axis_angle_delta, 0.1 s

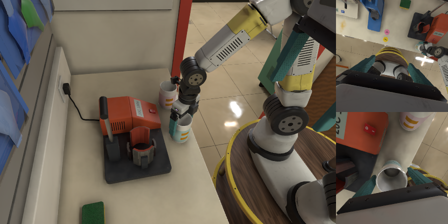R 417 -273 80, 1 -1 -100, -82 -57 0, 104. L 354 31 511, 0 0 -100, 0 -100 0, 110. Camera 654 228 739, -22 -64 -73, -97 24 9

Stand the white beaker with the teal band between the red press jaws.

right position: 0.0 0.0 0.0; rotation: 0.45 0.89 0.05 0.2; gripper: 7.5
left position: 0.0 0.0 0.0; rotation: -0.43 -0.90 -0.02 0.1
